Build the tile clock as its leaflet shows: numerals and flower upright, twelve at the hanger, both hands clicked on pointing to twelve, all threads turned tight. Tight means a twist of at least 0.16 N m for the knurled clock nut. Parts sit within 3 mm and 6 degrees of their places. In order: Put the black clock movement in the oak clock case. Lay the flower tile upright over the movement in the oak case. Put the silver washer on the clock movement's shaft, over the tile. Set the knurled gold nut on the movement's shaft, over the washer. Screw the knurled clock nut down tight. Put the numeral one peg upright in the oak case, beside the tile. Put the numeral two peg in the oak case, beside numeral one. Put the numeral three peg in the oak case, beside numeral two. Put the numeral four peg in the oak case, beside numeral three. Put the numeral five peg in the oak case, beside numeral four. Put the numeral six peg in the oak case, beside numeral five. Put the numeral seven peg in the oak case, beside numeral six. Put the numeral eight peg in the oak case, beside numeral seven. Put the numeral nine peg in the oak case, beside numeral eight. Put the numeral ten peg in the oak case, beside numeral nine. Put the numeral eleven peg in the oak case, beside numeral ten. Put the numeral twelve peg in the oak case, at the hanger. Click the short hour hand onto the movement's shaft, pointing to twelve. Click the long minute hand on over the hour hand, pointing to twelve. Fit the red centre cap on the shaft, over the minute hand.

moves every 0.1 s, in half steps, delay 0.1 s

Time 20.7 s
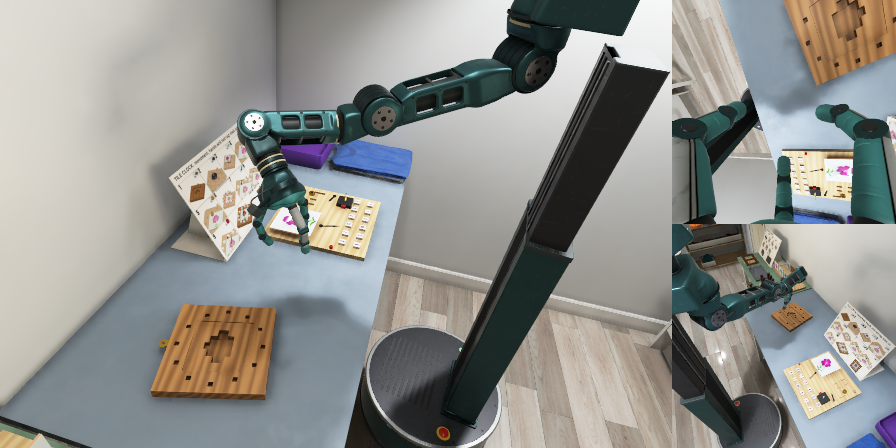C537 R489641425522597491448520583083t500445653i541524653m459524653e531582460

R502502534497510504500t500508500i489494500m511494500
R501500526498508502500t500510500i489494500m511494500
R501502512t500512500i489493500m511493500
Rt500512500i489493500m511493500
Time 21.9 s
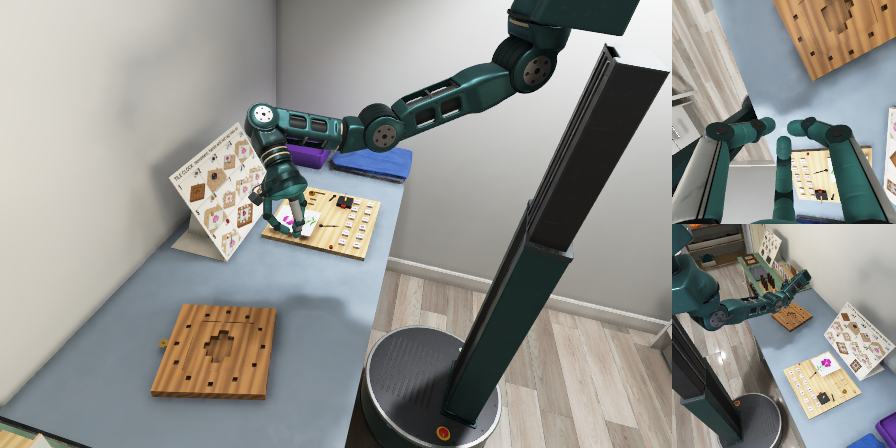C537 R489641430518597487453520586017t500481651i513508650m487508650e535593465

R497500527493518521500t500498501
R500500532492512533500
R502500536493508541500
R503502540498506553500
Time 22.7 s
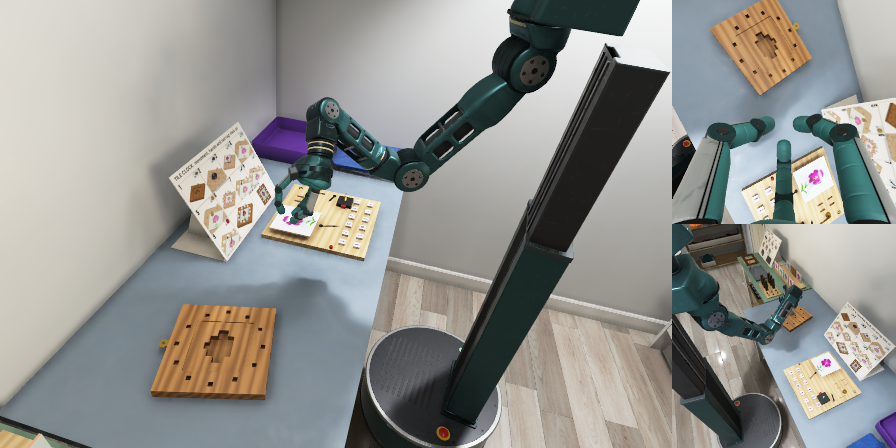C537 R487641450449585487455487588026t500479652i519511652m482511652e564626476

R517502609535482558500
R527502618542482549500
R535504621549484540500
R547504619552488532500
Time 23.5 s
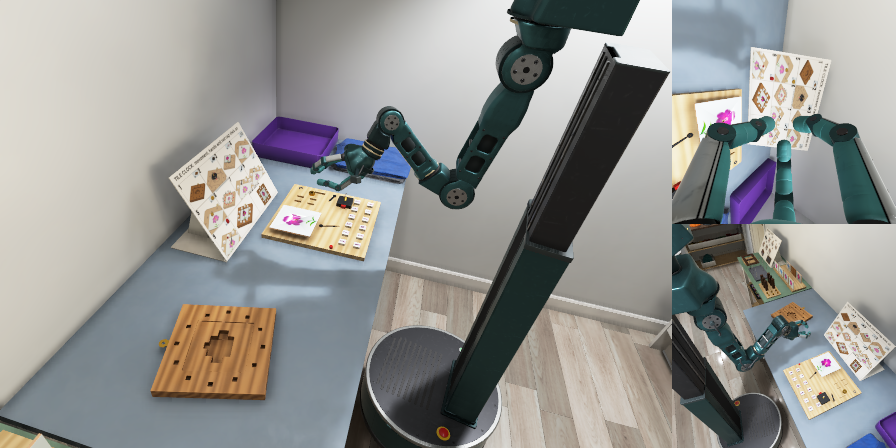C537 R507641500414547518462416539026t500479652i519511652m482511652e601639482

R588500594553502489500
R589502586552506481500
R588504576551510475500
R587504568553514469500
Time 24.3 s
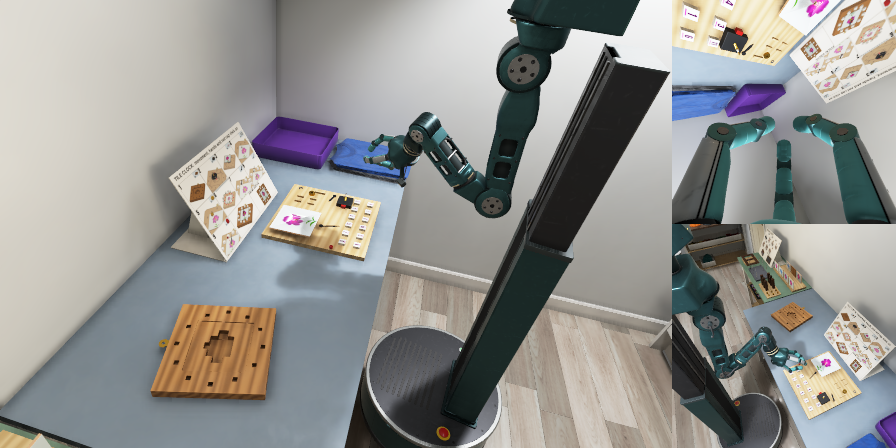C537 R548644534441550563427433485026t500479652i519511652m482511652e622638474

R609526563509500442500
R610532561493494442500
R608540559475490447500
R604550556465490448500
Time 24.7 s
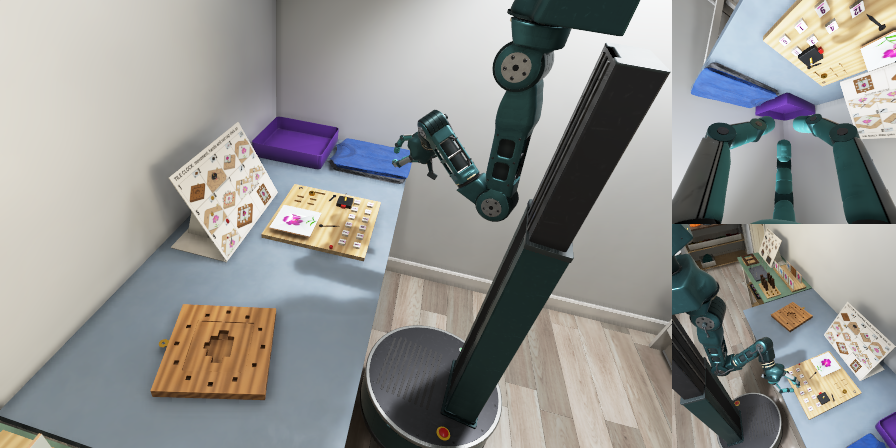C537 R573651547462573557408467481026t500479652i519511652m482511652e618638471

R601560552461490446500
R590572547454494451500
R580586543444498459500
R563594535444506471500
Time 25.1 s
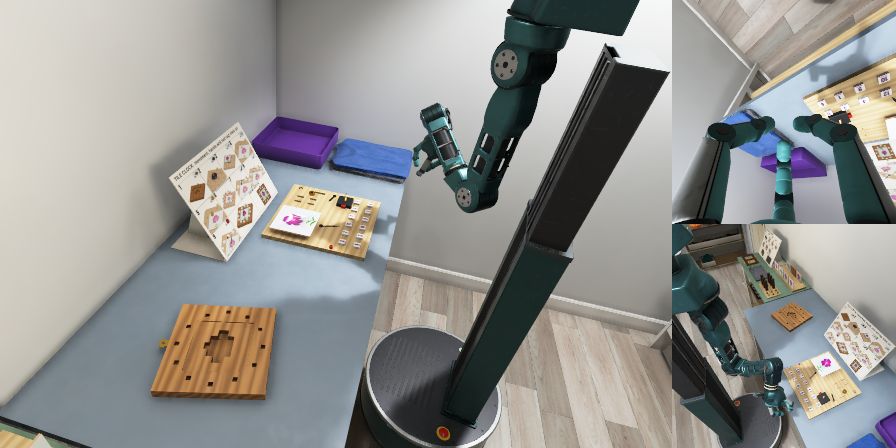C537 R594667555490596525402494482026t500479652i519511652m482511652e608639483

R541596525451512480500
R522582515468512488500
R509558507485506494500
R502532502
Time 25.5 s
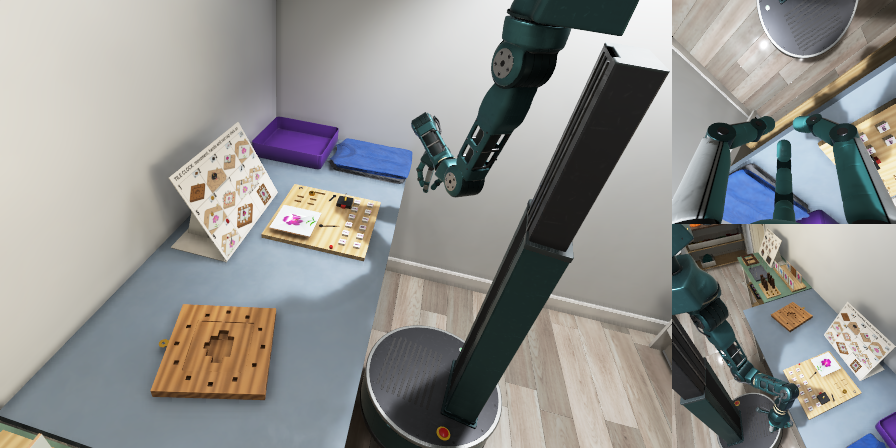C537 R601685558500600499401500489026t500479652i519511652m482511652e604637495

R500512498
hold
R500500500
R500500502
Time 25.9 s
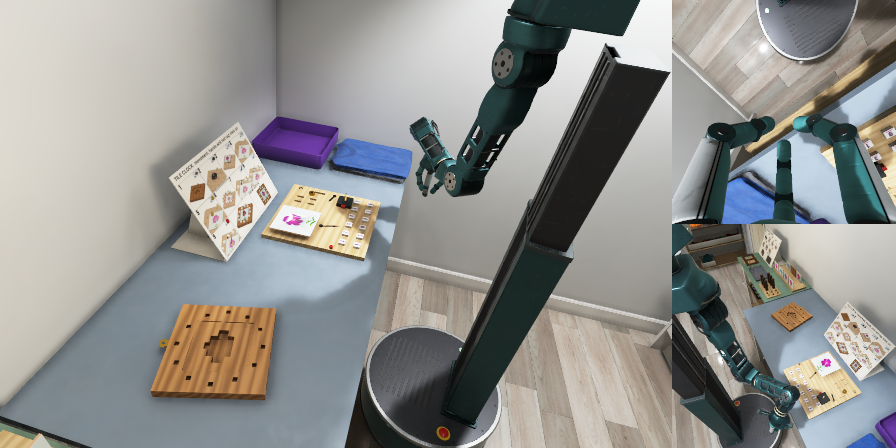C537 R601686558500600500401500489026t500479652i519511652m482511652e604637495

B500500502
B500500509
B500500518
B500500527
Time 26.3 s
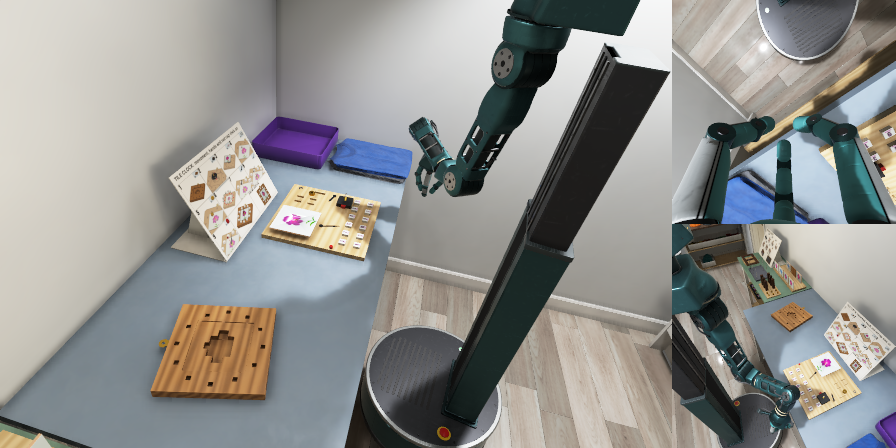C537 R599686558500600500401500487026t500479652i519511652m482511652e604637494

B500500534
B500500542
R498500500 B500500550
B500500556
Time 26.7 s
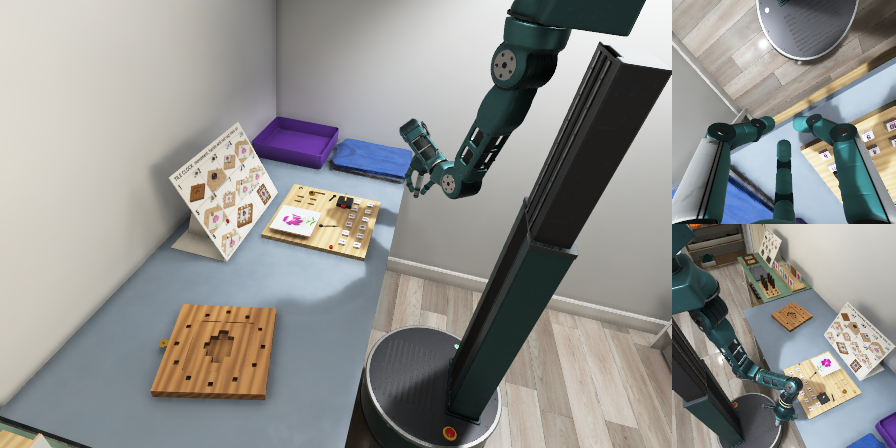C537 R588686553500600500403500475026t500479652i519511652m482511652e601637491

R500500498 B500500562
R500500498 B500500567
B500500572
B500500576
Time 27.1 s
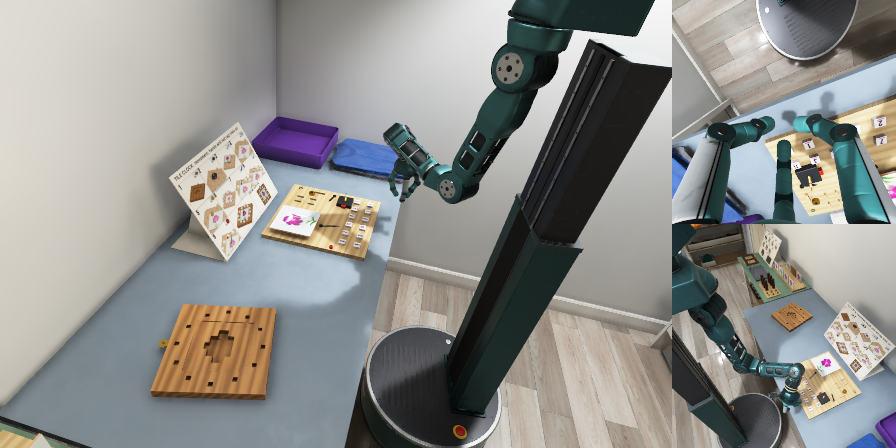C537 R572687543500600500410500456026t500479652i519511652m482511652e598637485

B500500578
B500500580
B500500581
B500500582
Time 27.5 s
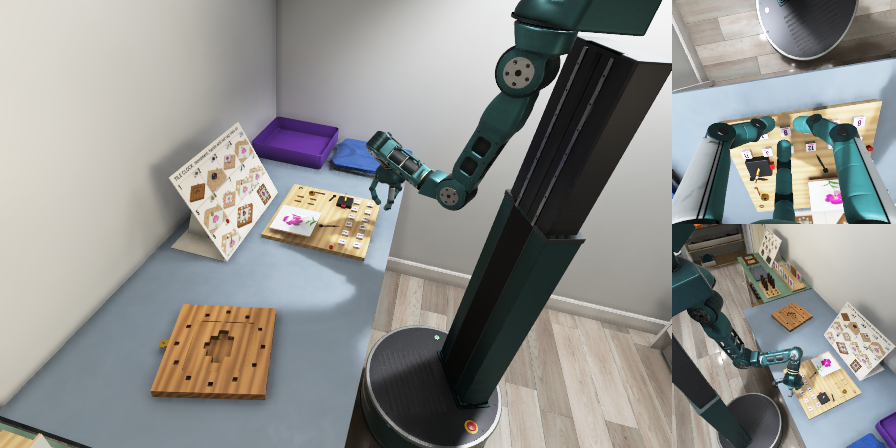C537 R556687528501600500424500435026t500479652i519511652m482511652e595637477

B500500581
B500500579
B500500576
B500500572
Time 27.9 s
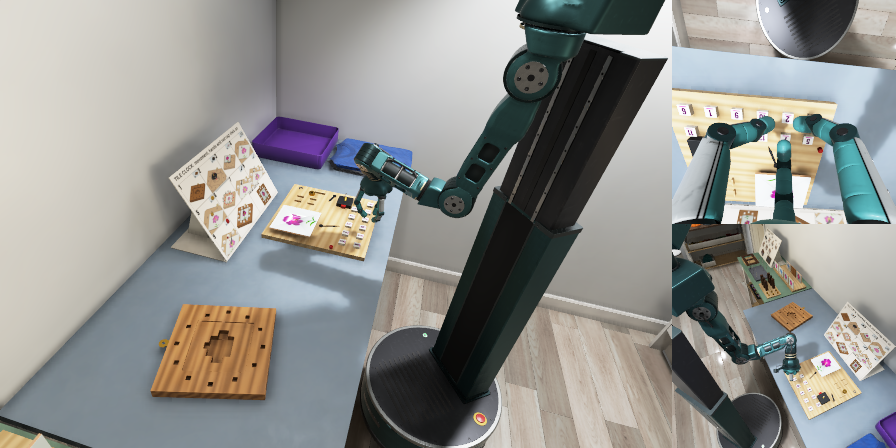C537 R545687509501600500442500419026t500479652i519511652m482511652e594637469

B500500568
B500500562
B500500556
B500500550
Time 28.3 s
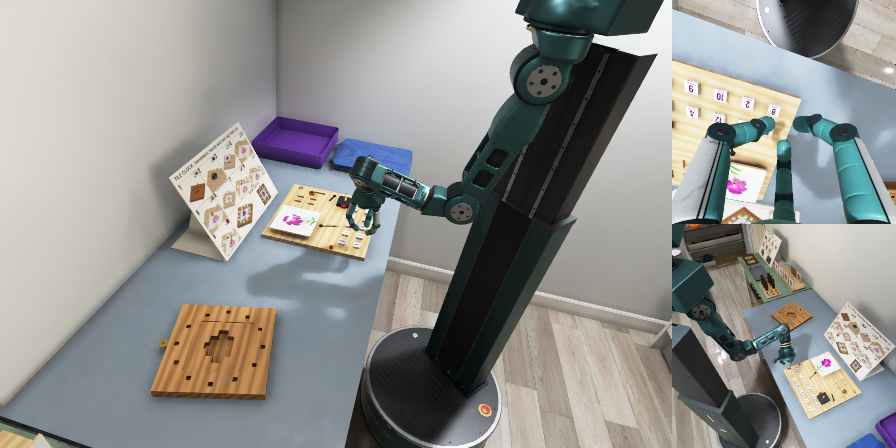C537 R539687492501600500458500409026t500479652i519511652m482511652e595637463

B500500543
B500500535
B500500526
R500500502 B500500518
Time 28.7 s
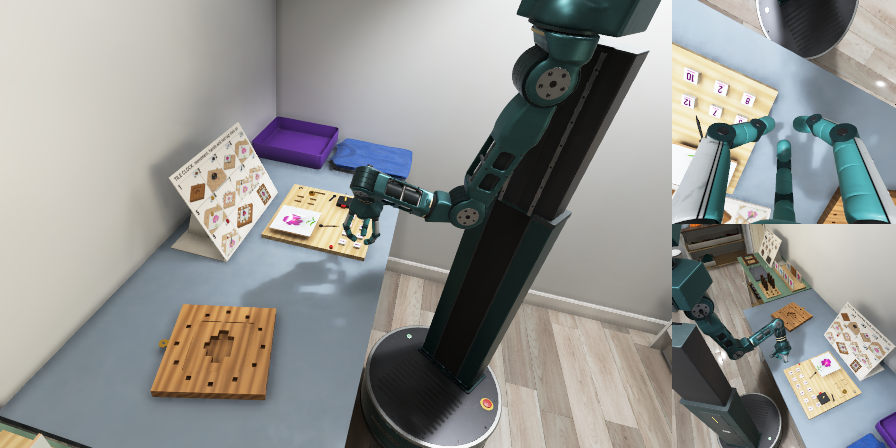C537 R537686482501600500469500405026t500479652i519511652m482511652e597637459

B500500509
B501500500
B505500491
B510500481
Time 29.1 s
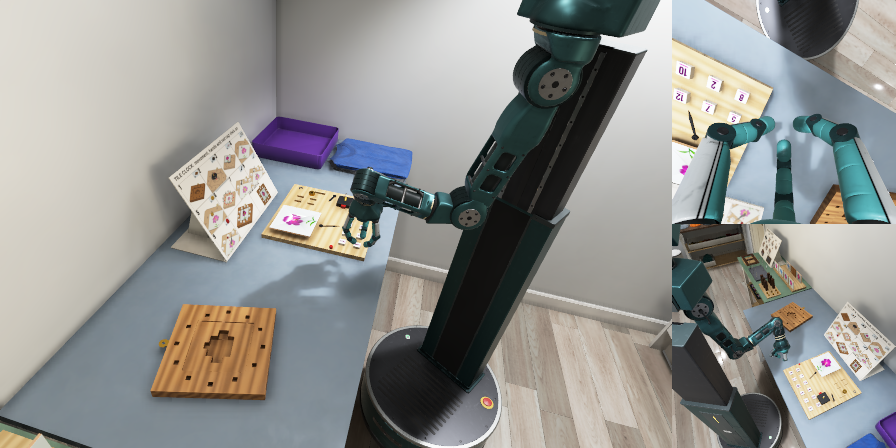C537 R537686481500600500469500405026t500479652i519511652m482511652e596637458

B515500470
B520499460
R498500500 B525499452
B529499446
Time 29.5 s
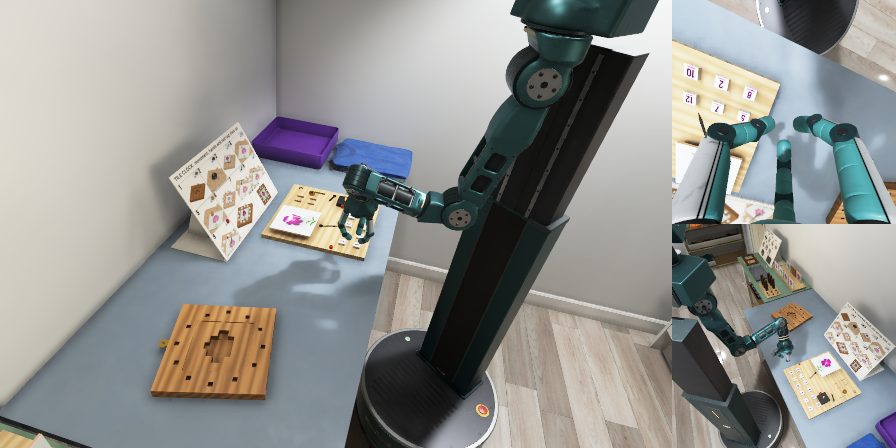C537 R532686486500600500459500409026t500479652i519511652m482511652e588637457

R498502502500502500500 B533498439
B536498432
R498500500 B538497428
B540497424
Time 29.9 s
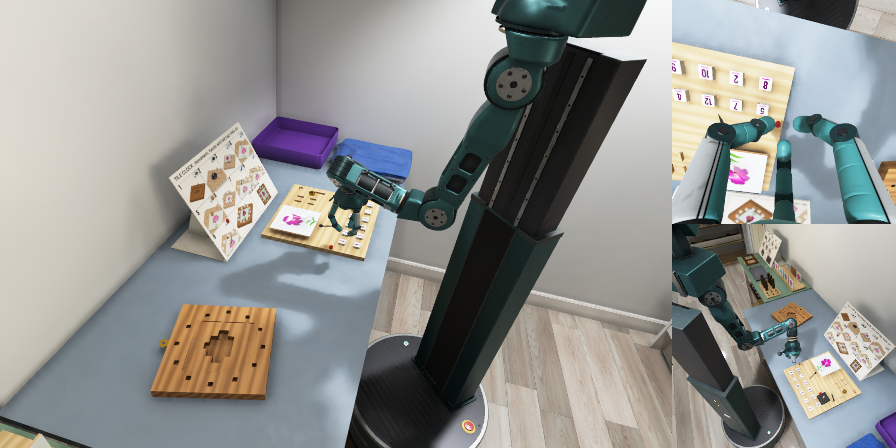C537 R525687496500600500440500420026t500479652i519511652m482511652e574637456

B541497423
B542497422
B542497421
B541497423
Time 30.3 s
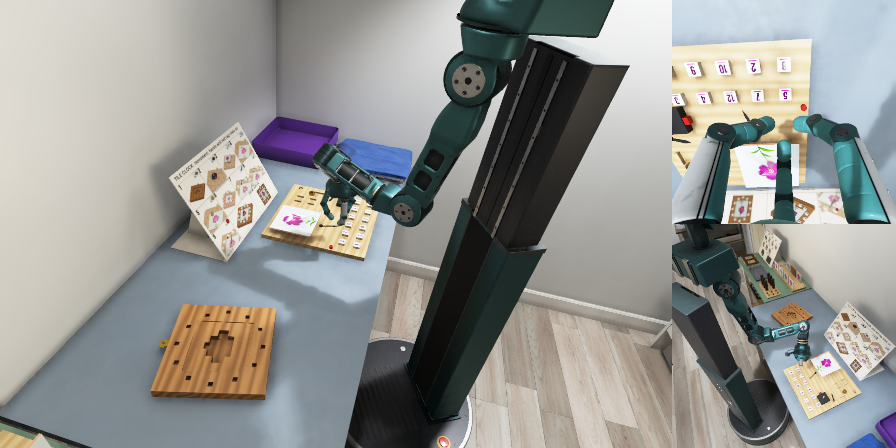C537 R519686510500600500423500436026t500479652i519511652m482511652e557637458

B539497426
B538497429
B535497435
B532498441
